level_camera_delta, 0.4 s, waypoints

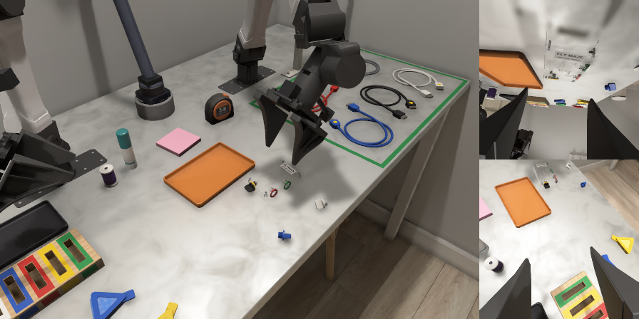R -270 346 405, 76 63 14, 37 -26 -89, 75. L 79 441 550, -55 71 -44, 59 -5 -81, 75. Camera 513, -1 64 76, 100 2 0

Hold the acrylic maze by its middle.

R500500500 L499502495499500501500
